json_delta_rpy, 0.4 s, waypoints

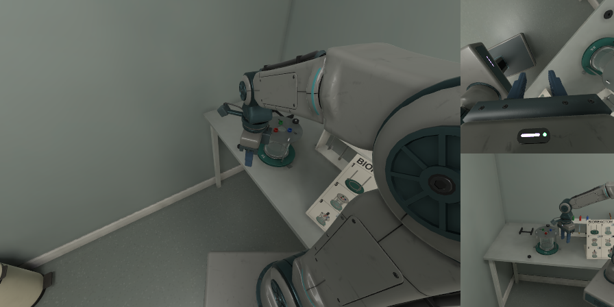R 382 90 301, 1 0 -100, 95 -30 1, 42. Base. Camera 3 151 734, 67 0 -74, 1 -100 0

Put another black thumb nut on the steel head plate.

{"arm": {"position": {"x": -0.3, "y": 0.2, "z": 0.1}}, "base": {"forward": 0.0, "left": 0.0, "turn_left": -9.3}}
